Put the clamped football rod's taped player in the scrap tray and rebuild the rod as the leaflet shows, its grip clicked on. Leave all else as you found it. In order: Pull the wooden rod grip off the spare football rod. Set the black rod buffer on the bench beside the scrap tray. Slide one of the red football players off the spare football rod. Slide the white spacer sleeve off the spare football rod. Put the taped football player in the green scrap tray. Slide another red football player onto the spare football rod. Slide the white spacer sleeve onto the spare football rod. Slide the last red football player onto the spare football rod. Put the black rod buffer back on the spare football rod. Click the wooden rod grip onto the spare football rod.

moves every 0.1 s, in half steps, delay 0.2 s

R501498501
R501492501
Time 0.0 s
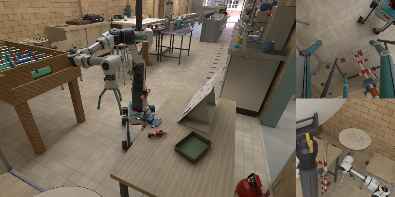C530 R447655479500600500599500515175t500404700i583548700m417548700e377593538

R501478501e504496507
R501458501e509486511
R503440503497500500500e512472514
R501428504e513462513
R501426504e513456510
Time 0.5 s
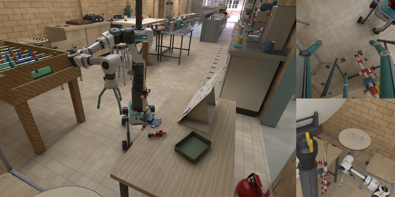C530 R447653478500600500599500515175t500404700i583548700m417548700e378592538

R501434501e513456510
R501438501e513454510
R501440501e513454510
R500440503e511452508
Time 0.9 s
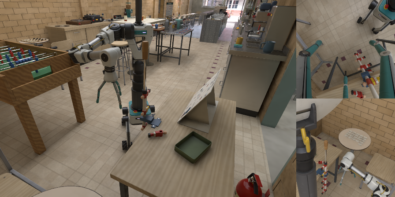C530 R447642478500600499599500515175t500404700i583548700m417548700e380586540

R501442501e511454508
R503446503501500501500e511456508
R503452503e511460508
R501464504e510470510
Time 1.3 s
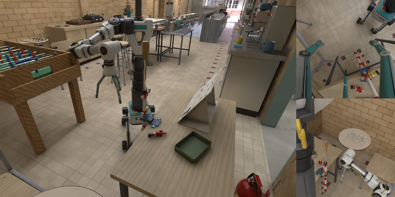C530 R447633478500600499599500515175t500404700i583548700m417548700e382578541

R500480503e507486507
hold
hold
hold
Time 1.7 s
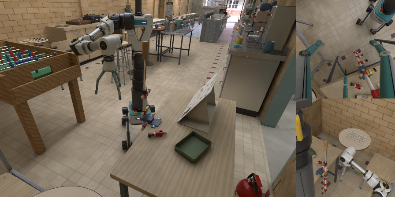C530 R447627479500600500599500515175t500404700i583548700m417548700e383573542

hold
hold
R503496503 B501498502
B504493505
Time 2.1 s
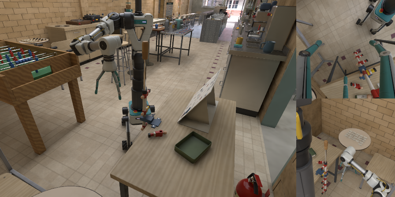C530 R447627479500600500599500515175t500404700i583548700m417548700e384573543

B507487509
B510481514
B513475519
B517470523
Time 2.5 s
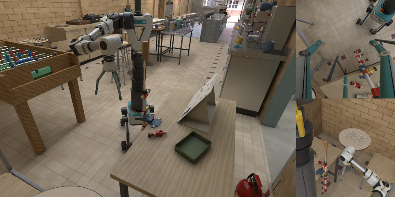C530 R447627476499600500599501517175t500404700i583548700m417548700e383573539

B520465527
B522461530
B525457534
B528453537
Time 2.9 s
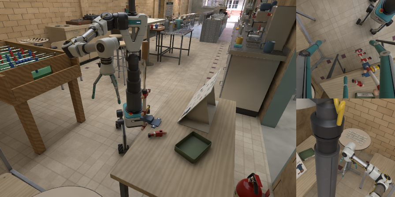C530 R446627464500600500597500524175t500404700i583548700m417548700e377573524

B530448540
B532445542
B534442545
B535440547
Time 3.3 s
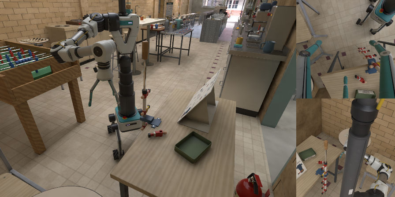C530 R447627445500600500594500535175t500404700i583548700m417548700e372573499

B536439548
B537438549
B538436549
B538436550
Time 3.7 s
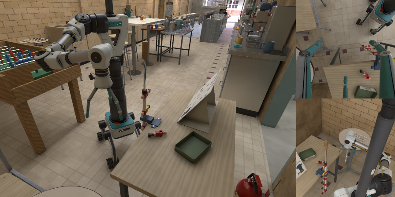C530 R450627422500600500588500548175t500404700i583548700m417548700e369573466

B538436550
B537437549
B536438548
B535441546
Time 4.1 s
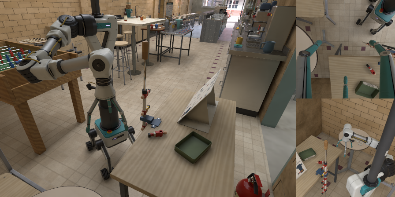C530 R458627399500600500580500560175t500404700i583548700m417548700e372573430

B534443545
B532445543
B530448540
B528452537
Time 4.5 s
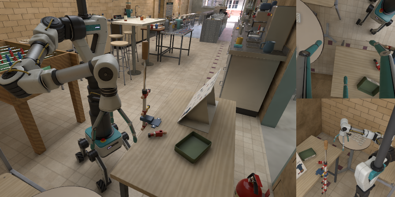C530 R468627379500600500571500571175t500404700i583548700m417548700e379573397

B525456534
B522461530
B520465527
B517470523
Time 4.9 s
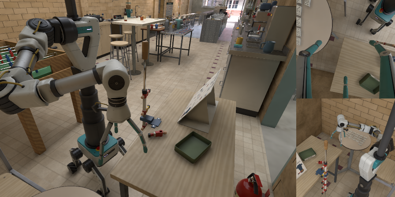C530 R478627364500600500563500578175t500404700i583548700m417548700e388573371

B513476519
B510482514
B507487510
B504492506
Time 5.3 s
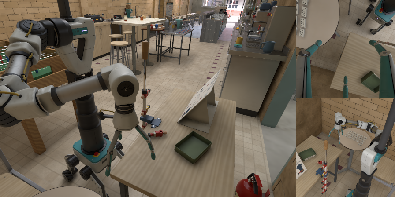C530 R484627356500600500558500582175t500404700i583548700m417548700e395573356

hold
hold
hold
hold
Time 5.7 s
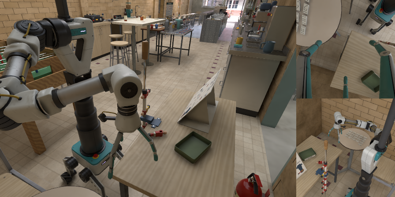C530 R486627354500600500556500583175t500404700i583548700m417548700e397573352

hold
R500480516t500502500i498499500m502499500e498484494
R501460534500502500500t500508500i493496500m507496500e502464488
R505430558t500512500i490494500m510494500e510434480
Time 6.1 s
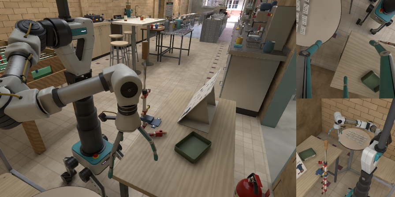C530 R486627354500600500556500583175t500404700i583548700m417548700e397573352

R509410576500504500500t500511500i490495500m510494500e516408476
R509394590500506500500t500511500i491495500m509495500e522388476
R508388596t500511500i490495500m510495500e528382482
R506384598500506500500t500511500i491494500m509495500e532382491
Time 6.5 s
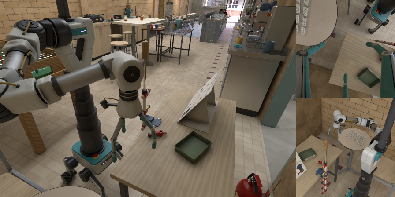C530 R487617363500600499557500582153t500417700i572542700m428541700e398565349

R506384600502506500500t500511500i491494500m509495500e536386499
R508384600502506500500t500511500i491494500m509494500e536384505
R508384600502506500500t500511500i490495500m509494500e542392513
R508384598502506502500t500511500i490495500m510494500e540388517
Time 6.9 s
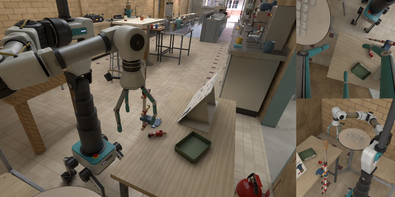C530 R489599377500600499560500580126t500432700i560534700m440535700e403547347

R508384600502506502500t500511500i490495500m510495500
R508384600500506500500t500511500i490494500m510495500e541396531
R508384600500506500500t500512500i490494500m510494500e539394537
R508382600500506500500t500512500i490494500m510494500e541398543
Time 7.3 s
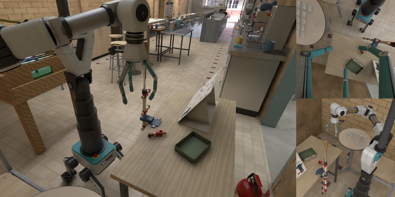C530 R490581393500600500563500578097t500446700i548528700m452528700e411529350

R506384600t500512500i490494500m510494500e535392549
R508386602502506500500t500512500i490494500m511494500e533390557
R508390606t500505500i490494500m510494500e535400561
R510396614500506500500t500506500i495497500m505497500e541416565
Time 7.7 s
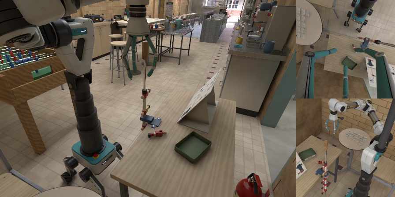C530 R492563408500600499565500576068t500461700i535521700m464521700e418513357

R510406620500506500500t500502499e549428571
R512418628500506500500t500511498i489494497m511494497e551436575
R512432634500506500500t500501500i498499500m502499500e553442581
R514446642502506500500t500507499i490494498m510494498e555448585
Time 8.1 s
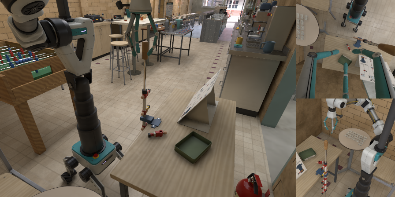C530 R494548425500600500567500574052t500468699i528517700m471517700e424498367

R514462646502506500500t500496501i505502501m496502501
R514478644502506500500
R512488636500506500500
R510496614
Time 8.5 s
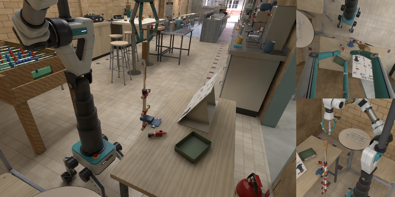C530 R496539446500600500570500572040t500472699i523513699m478513699e433488381

R507500586
R503500552
R502500526
hold
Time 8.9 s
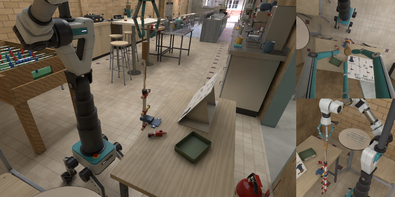C530 R498539463500600499571501570048t500470699i527515699m474515699e441485394

hold
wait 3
R500498508
hold
hold
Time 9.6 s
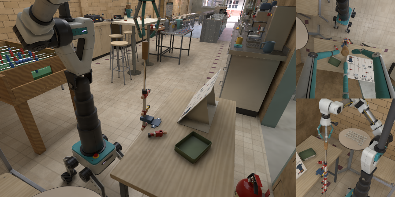C530 R498539465500600500571500570048t500470699i527515699m474515699e442485395

hold
hold
R498514502e498502494
R500532500
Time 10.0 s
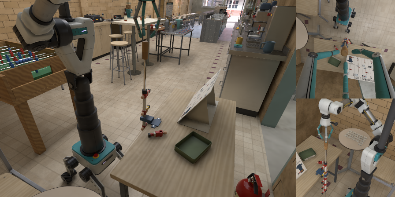C530 R498539466500600500571500570048t500470699i527515699m474515699e442485396

R500548500
R500558500
R500564502
R498564502
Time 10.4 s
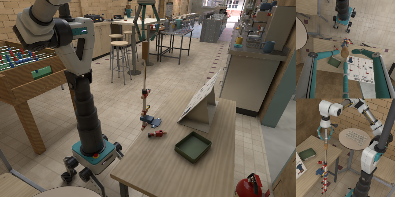C530 R498544465500600500571500570048t500470699i527515699m474515699e442485395

R498556504
R498546502
R500530502
hold
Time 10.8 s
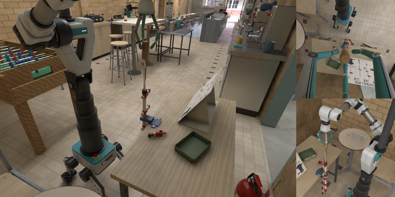C530 R498554465500600500571500570048t500470699i527515699m474515699e444490392

R500504504
Rt500503500i498499500m502499500
Rt500508500i493497500m507496500
Rt500512500i490495500m510494500
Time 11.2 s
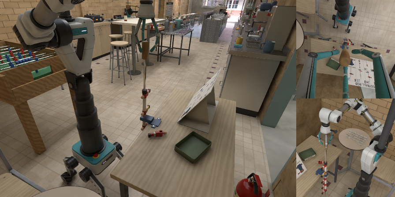C530 R498557465500600500571500570048t500470699i527515699m474515699e445492391

Rt500511500i490495500m510494500
Rt500503499i498498499m502499499
Rt500513495i487492495m514492494
Rt500525489i472484486m529483485
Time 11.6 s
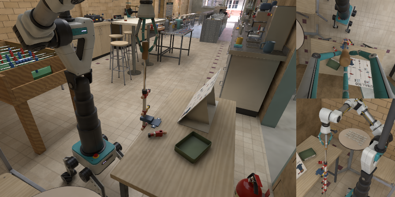C530 R498557465500600500571500570029t500478700i517510699m482510700e445492391

Rt500533486i464479481m538478480
Rt500531487m536478481
Ri466479483
hold
Ri467479483
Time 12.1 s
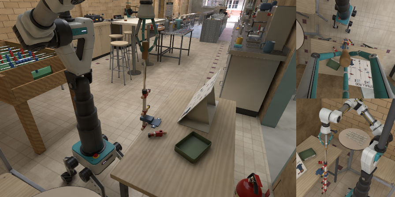C530 R498557465500600500572500570026t500480698i515510697m484510698e445492391

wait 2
R500488504e494492500
R500480504
R500470506
R500460506
R500452504
R500442504
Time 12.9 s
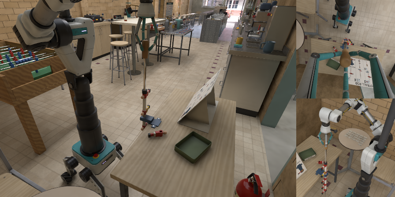C530 R498555465500600500571500570026t500480698i515510698m484510698e444490392

R500442504
R498452504
R498468504t500529489i466478482m535476481
hold
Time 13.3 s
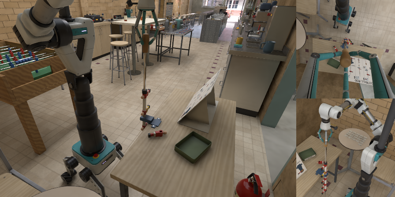C530 R498547465500600500571500570026t500480697i515510698m484511698e443487394

hold
hold
R500498504
hold
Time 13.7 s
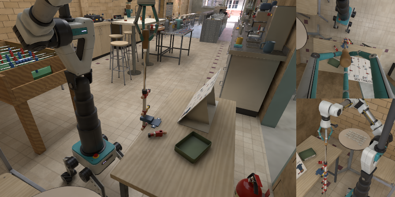C530 R498543465500600500571500570026t500480698i515510697m484510698e443486394

R500498500
R502498480
R503496456e481506468
R505496420e469512447
R506496392e461520431
R508504372e455530421
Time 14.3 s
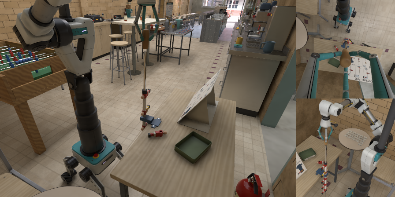C530 R498543463500600500571500570026t500480698i515510697m484510698e442487392

R508514364500500500500e455538419
R508538368i467477482m535475480e457546421
R508560378500500500500
R508588398
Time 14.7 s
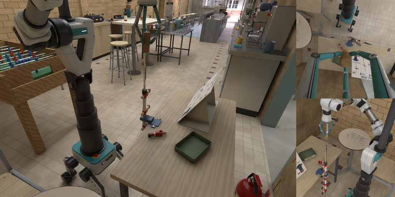C530 R499544444500600500571500570026t500480698i515510697m484510698e435490381

R507608418500500500500
R505624440e481574446
R503634456e483574452
R501638466e489574460
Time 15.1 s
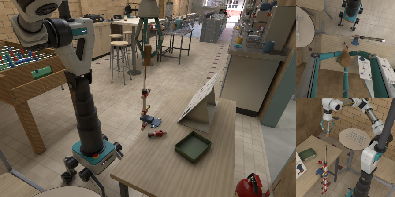C530 R501556426500600501571499570026t500480698i515510697m484510698e430500370

R500640470e491578464
R502640470e489578466
R502642470500500498500e488576470
R500642470
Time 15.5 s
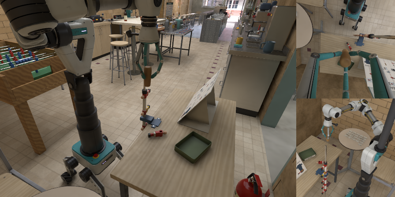C530 R501577419500600501571499570026t500480698i516510697m484510698e428511364

R500642470
R500640470502500500500
R500640470
R500642474e492576488
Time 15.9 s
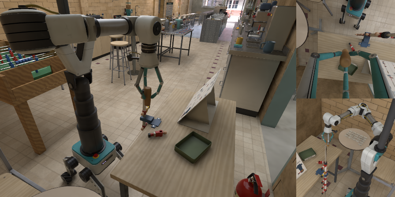C530 R502599414500600501572499570025t500480698i516510697m484510698e427523360

R500644478e494574492
R500644484e498576498
R500642490e498578500
R500634496e500574504
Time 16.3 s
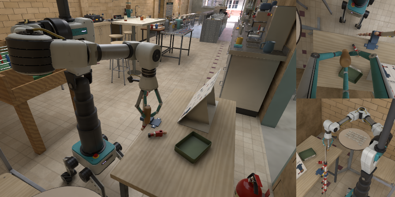C530 R502622409500600502572498570025t500480698i516510697m484510698e427535358

R500624498e504568508
R500600502
R498576502t500528490m534474481
R498554504
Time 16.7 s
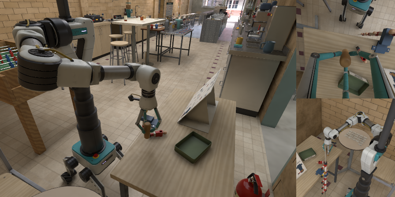C530 R502644408500600503572498570025t500480698i516510697m484510698e428547359

R498542502t500522493i474483488m527480487
R498528502t500508498i491494497m510494497
R500514502t500500499i501500500m500501500
Rt500499499i501501500m499501500
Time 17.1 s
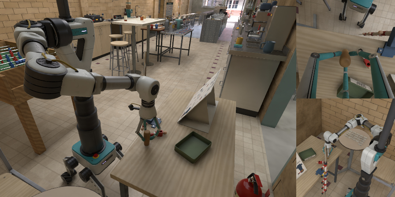C530 R502655408500600502572498570026t500479698i515509697m484509698e428553360

Rt500499500i501501500m499501500
Rt500499500i501501500m499501500
Rt500494501i506503500m494503500
Rt500493501i507504501m493504501
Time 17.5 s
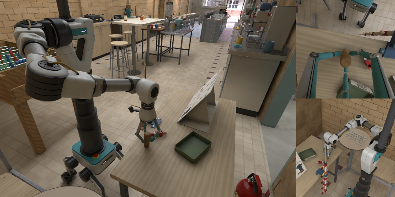C530 R502657408500600502571498570031t500477698i518511698m482511698e428554360

Ri507503501m493503501
Ri504502501
hold
hold
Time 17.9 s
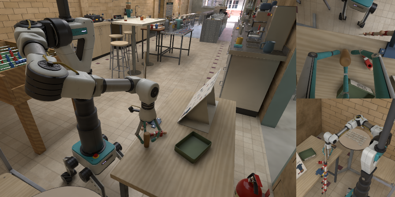C530 R502657408500600502571498570045t500470699i524515699m475515699e428554360

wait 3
R500496500
hold
Ri501500500
R500498502
hold
hold
R498474504
R498446504
R500410504e490448486
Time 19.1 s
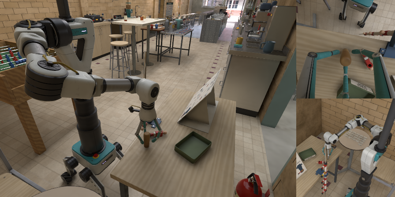C530 R502657407500600502572498570048t500470699i527515699m474515699e428554360

R496386508
R490378522504500498500
R479380542508500498500
R465392565516500496500
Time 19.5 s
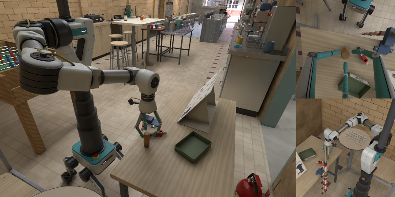C530 R502643408501600502571498570048t500470699i527515699m474515699e427548359

R455404587520500494500e470466482
R446412603524500494500e468472481
R444416609524500494500
R442416611526500494500
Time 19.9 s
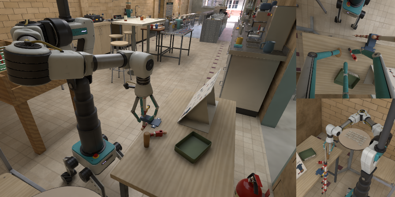C530 R497627418504599510572490569048t500470699i527515699m474515699e424541356

R444418611526500494500
R448422611526500494500
R458432607524500494500
R486452606518500496500e524494512
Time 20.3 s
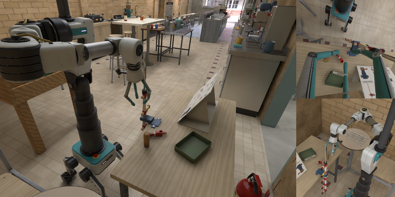C530 R489614436507597523571478567048t500470699i527515699m474515699e420537354

R516474602514498496500e551498531
R544496597
R561512587
R559528571
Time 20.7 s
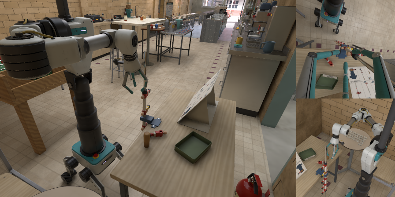C530 R487607453510594532570470565048t500470699i527515699m474515699e423536356

R549538555
R531546535
R516546518
R506534508
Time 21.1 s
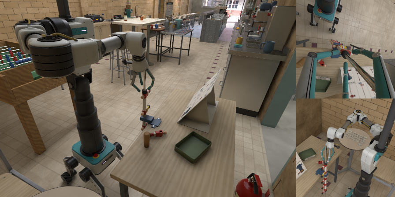C530 R496611463510594534570470565048t500470699i527515699m474515699e435538364

hold
hold
Rt500501500i498499500m502499500
Rt500507500i493496500m507496500
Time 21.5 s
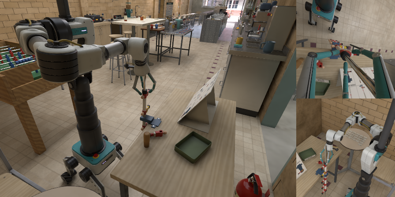C530 R498616465510594534570469565048t500470699i527515699m474515699e437542366

Rt500511500i490495500m510494500
Rt500511500i490495500m510494500
Rt500501500i498499500m502499500
Rt500505498i492495497m508496497
